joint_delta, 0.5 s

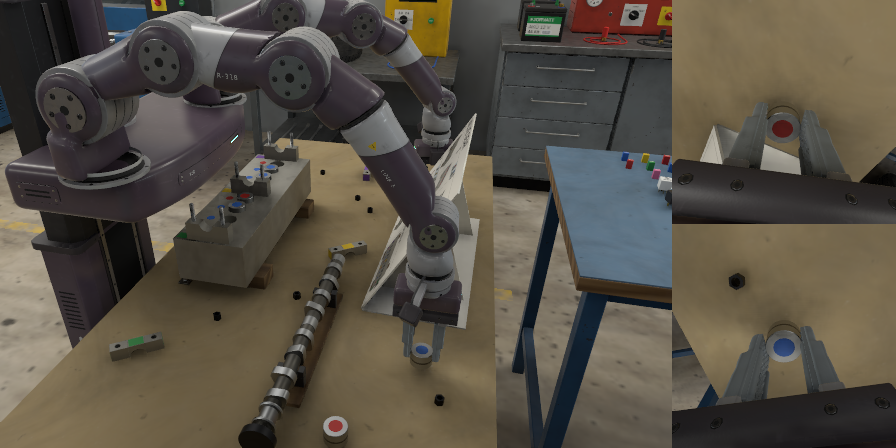R joints -2 65 17 63 0 35 -87, 555 -170 48, 0 0 -100, -100 1 0, 33. L joints 29 69 17 53 0 41 -104, 515 435 44, 0 0 -100, 97 26 0, 33. Torso joints 795. Base. Camera 576 -812 627, -21 84 -49, 97 24 0

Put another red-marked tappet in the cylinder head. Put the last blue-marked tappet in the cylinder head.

R454254572732500446546490 L548361563634498444453467 B500500500
